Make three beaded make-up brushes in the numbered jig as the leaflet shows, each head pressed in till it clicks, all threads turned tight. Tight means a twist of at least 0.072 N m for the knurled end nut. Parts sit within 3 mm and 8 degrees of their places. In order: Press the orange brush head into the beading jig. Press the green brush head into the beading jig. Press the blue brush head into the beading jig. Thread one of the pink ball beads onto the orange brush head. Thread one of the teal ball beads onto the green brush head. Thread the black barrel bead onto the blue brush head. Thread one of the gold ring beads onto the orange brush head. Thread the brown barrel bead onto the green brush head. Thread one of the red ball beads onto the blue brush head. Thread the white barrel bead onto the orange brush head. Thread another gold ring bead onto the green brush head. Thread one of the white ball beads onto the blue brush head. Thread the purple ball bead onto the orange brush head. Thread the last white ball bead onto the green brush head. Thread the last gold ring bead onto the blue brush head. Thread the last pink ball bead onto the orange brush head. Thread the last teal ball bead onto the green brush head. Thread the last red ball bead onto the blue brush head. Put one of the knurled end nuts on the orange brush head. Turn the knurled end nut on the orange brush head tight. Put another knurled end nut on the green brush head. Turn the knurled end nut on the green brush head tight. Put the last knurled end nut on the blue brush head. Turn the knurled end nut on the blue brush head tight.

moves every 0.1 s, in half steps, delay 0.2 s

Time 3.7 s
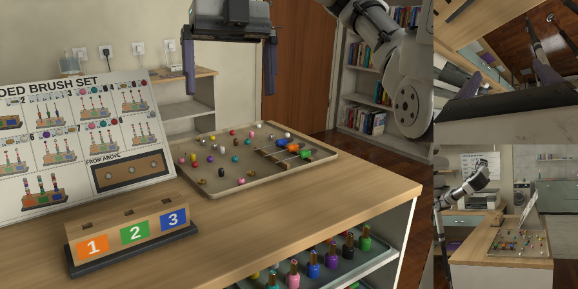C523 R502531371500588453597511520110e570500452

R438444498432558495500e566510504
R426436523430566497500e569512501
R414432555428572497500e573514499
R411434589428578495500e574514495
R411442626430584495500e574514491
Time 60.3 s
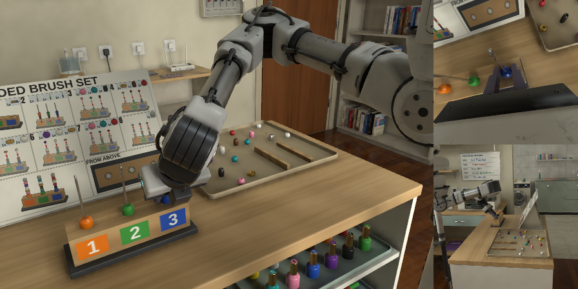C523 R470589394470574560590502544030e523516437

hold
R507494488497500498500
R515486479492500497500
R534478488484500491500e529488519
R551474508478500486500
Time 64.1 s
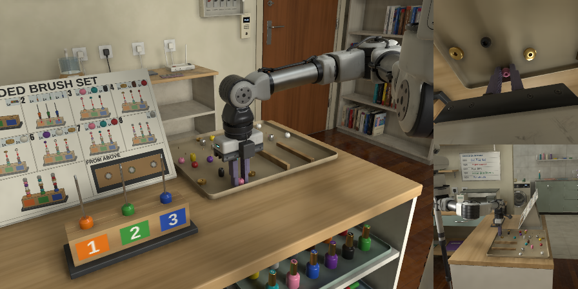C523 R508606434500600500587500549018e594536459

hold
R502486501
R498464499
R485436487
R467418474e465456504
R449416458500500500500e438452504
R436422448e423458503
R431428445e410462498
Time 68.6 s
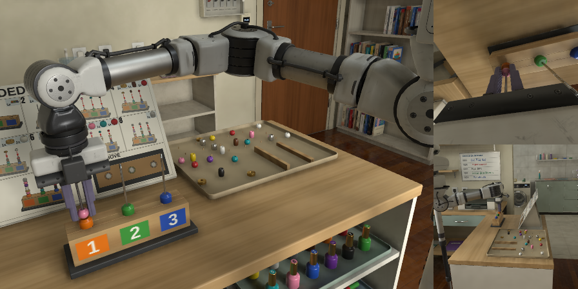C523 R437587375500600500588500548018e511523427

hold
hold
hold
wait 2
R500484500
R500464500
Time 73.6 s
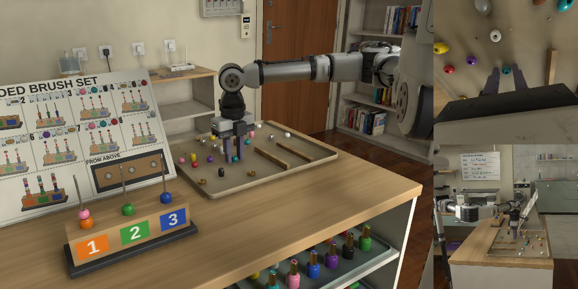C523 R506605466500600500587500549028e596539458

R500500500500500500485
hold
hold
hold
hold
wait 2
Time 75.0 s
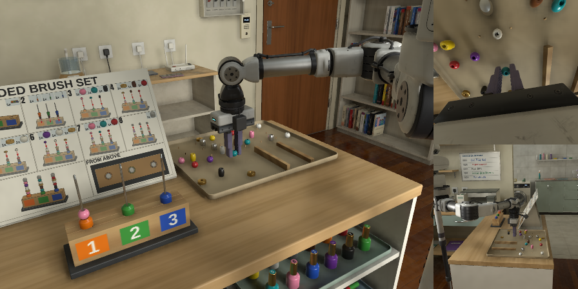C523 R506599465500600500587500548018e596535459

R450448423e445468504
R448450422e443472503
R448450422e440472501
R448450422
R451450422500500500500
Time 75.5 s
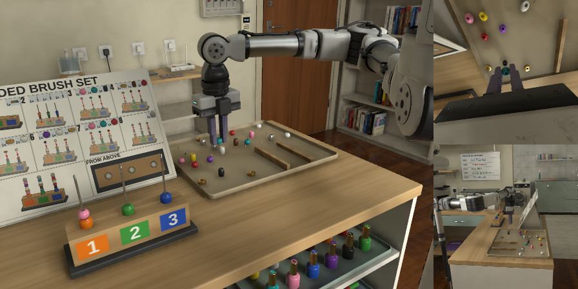C523 R496585450500600500587500548018e584527459

R449450420
R448450422e432466487
R448452422500500503500e427464481
R448458419e427470478
R446462418e420476474
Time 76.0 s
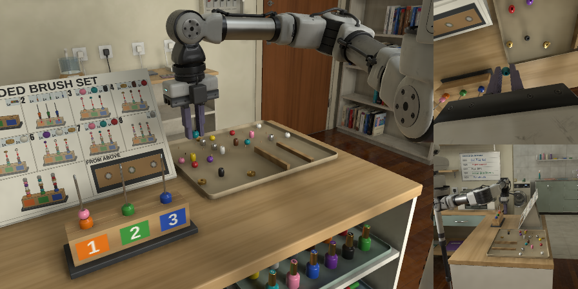C523 R482570427501600500588499548018e566519457

R443470416e418478470
R443476416e417478464
R441484415e418484460
R441490415e420488456
R445494420e426492455
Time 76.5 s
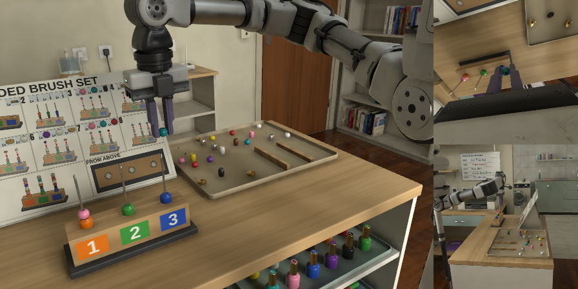C523 R469561408500600500588500548018e545512450

R451498429e436496458
R464500448e455496467
R476500468e473500480
R489500485499500502500
R496500495
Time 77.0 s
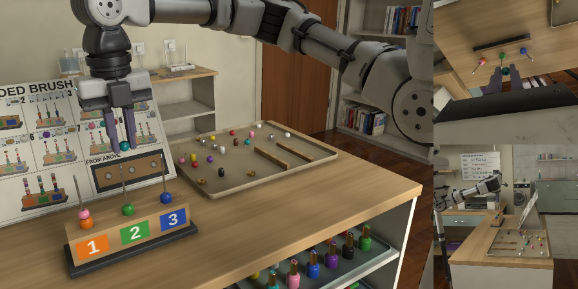C523 R454560386501600500588499548018e527510438

hold
hold
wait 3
R500512500
R497524500
R497530500
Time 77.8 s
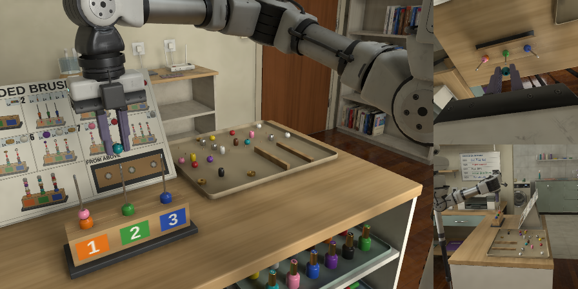C523 R453560384500600500588500548018e525510437

R500532500
R502540501
R500552500e500522507
R500568500e498526506
R500576500e498530506
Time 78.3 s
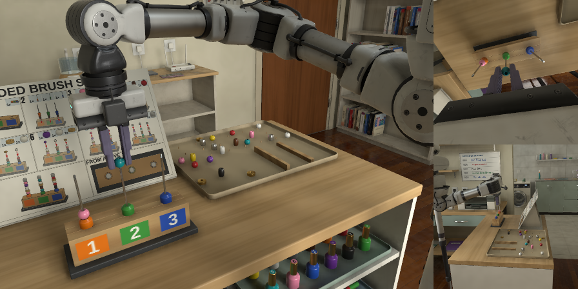C523 R453567384500600500588500548018e525514438

R500570500
R500552500
R500528497
hold
hold
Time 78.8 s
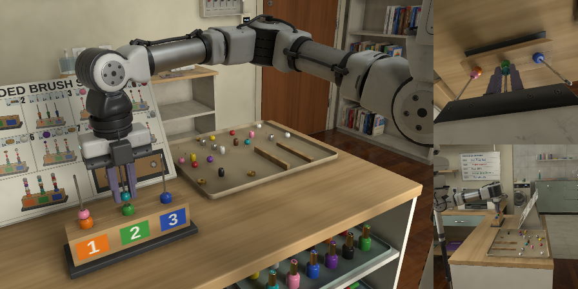C523 R453583384501600500588500548018e524522440

hold
R498500499499500502510
hold
R498498499500500500500
hold
hold
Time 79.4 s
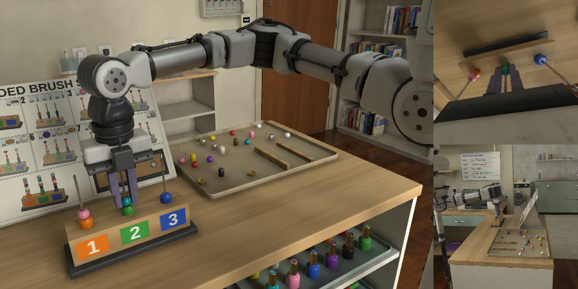C523 R453586384500600500588500548018e524522440

hold
hold
R500500500
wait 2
R500486500
R500466500
R501438498
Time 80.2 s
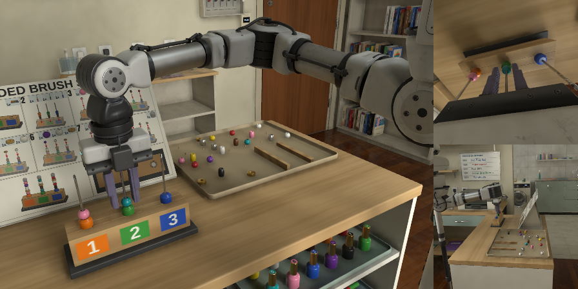C523 R453586384500600500588500548028e524522440

R501414498e505458494
R503400500e507448490
R506402505e513448492
R525430533
R544460562
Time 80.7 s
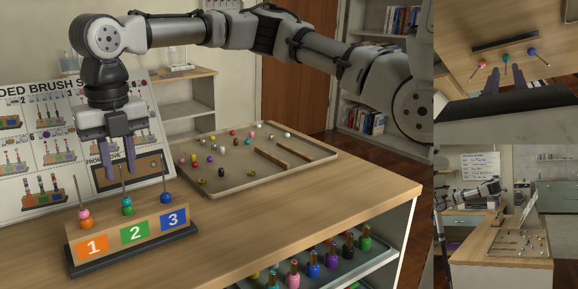C523 R453568384500600500588500548028e525514438

R557490581
R562506585500500500497e583506549
R560520584e584512544
R560528581500500497500e580518539
R558540580
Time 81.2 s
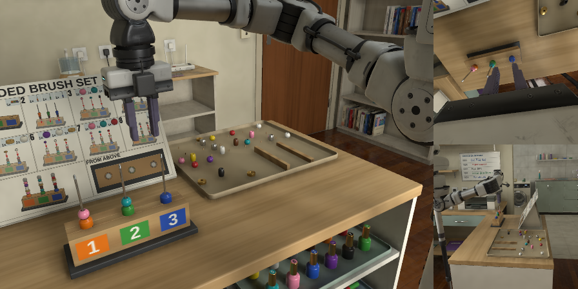C523 R464559399499600500588501548028e540510447

R555548577
R551558572
R549564568e569536521
R546568566e565534516
R546570566e563532512
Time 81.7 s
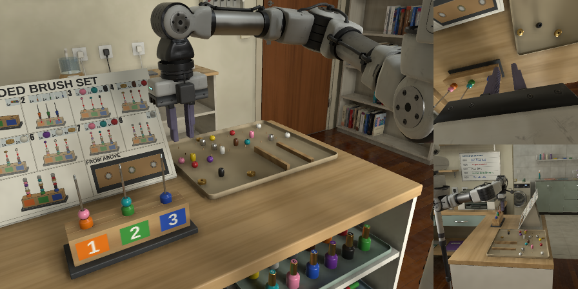C523 R478569420500600500588500548025e561518456

R545572563
R545570563
R543566559
R538558553501500498500
R527542537
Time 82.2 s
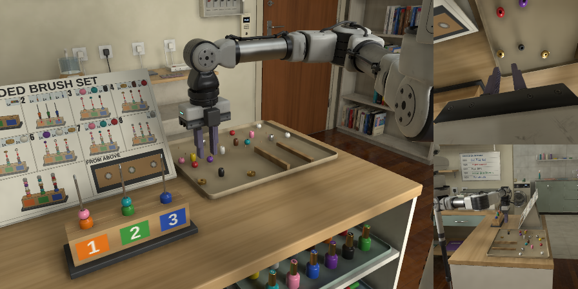C523 R490588437499600500588501548025e578528460

R518526523
R507512510
R502504504
hold
hold
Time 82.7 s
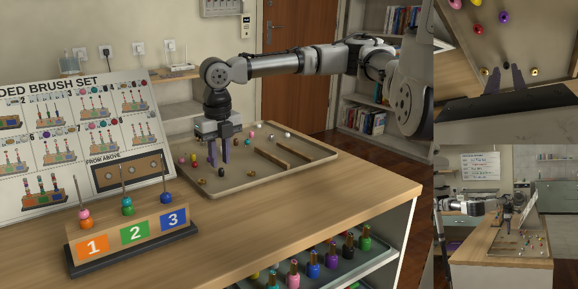C523 R497598445500600500587500548025e586534460

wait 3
R501510498
R501520498e500502500
R503530500
R502534501
R500526500
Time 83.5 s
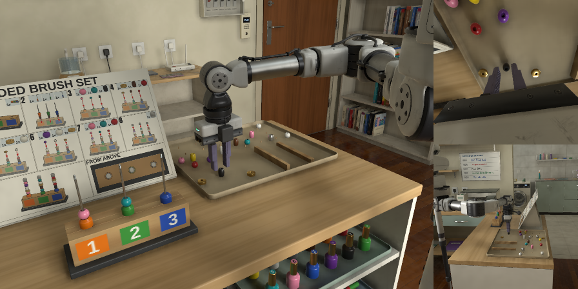C523 R497601445500600501588500548025e586534460

R500512500
R499502502
hold
R500500500
R500500500500500500485
R500500500
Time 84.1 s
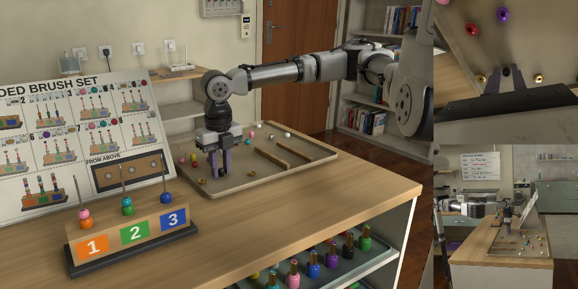C523 R497605445500600500587500548025e586537460

hold
hold
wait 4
R500486500
R500468497
R493444485
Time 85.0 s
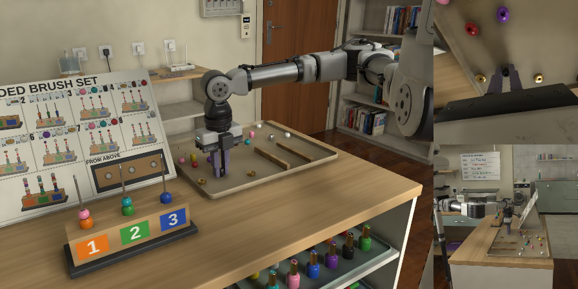C523 R497605445500600500587500548015e586537460

R487428471e483462500
R475424449e466458500
R467432434e454458498
R463438426
R463438426
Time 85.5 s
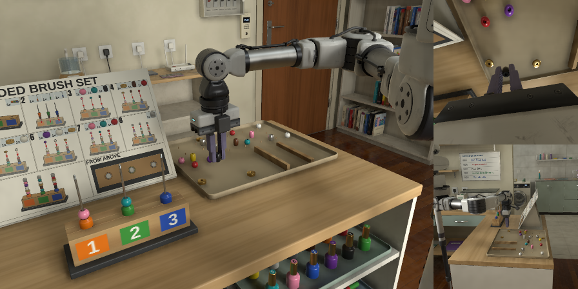C523 R494590440500600501588500548015e582530460

R463438426
R463438426
R463438426499500502500e437462484
R463438426e438458479
R461442424e432462475
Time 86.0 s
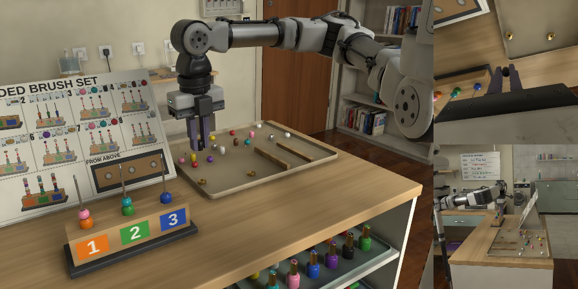C523 R486575422500600501588499548015e566520458

R460450423e430466471
R456464425e431470469
R457478434
R466490452
R478498469
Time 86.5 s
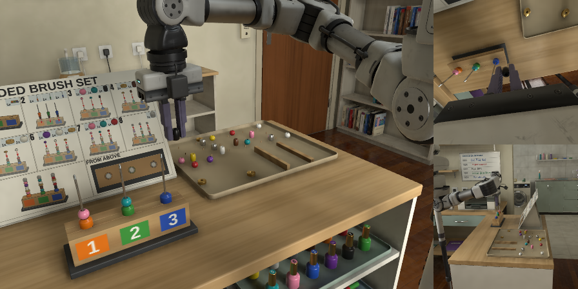C523 R475560400500600500588500548015e549511451

R491500486
hold
hold
R499500502
hold
R500500500502500501500
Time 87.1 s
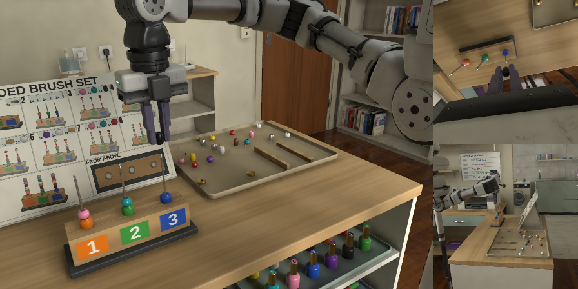C523 R470559393501600500588500548015e541509447

hold
hold
hold
R499512502
R499524504
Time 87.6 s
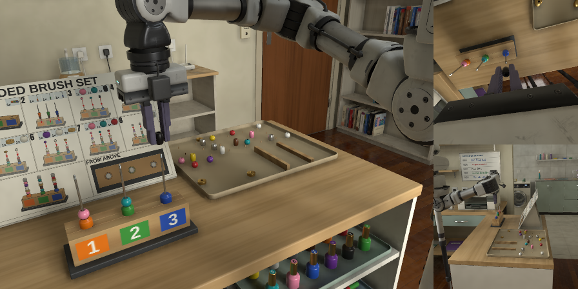C523 R469559393500600500588500548015e541509447

R499530504
R499532502
R500540500
R501552498
R501568498e498526506
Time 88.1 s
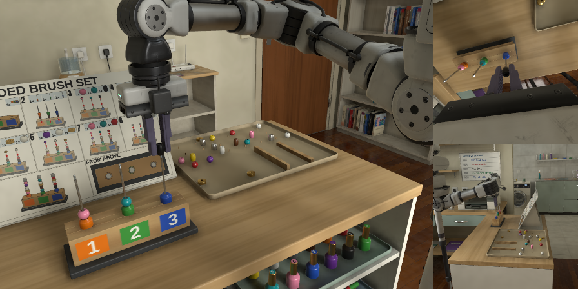C523 R469565394500600500588500548015e541512448

R501576498
R498568499
R498552499
R500528500
R501510498
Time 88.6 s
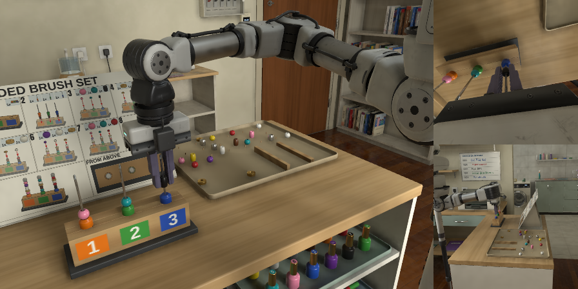C523 R469581393500600500588500548015e540520449

hold
hold
R498500499500500500512
hold
hold
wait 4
